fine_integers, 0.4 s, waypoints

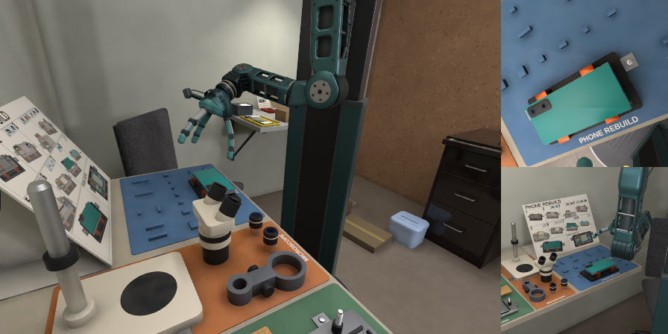R 217 -261 933, 40 -16 -90, -91 3 -41, 148, tips 0 -85 153, 72 42 153, -73 42 152. Base. Camera 769 213 1160, -80 -46 -38, -50 86 2
21687,-26107,93314,-19831,21091,-6003,14780,0,-8478,15265,7239,4180,15305,-7329,4231,15249,0,0,0

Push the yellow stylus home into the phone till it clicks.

22189,-26972,94814,-21812,19125,-9590,14780,0,-8464,15272,7244,4201,15307,-7264,4170,15262,17,0,11
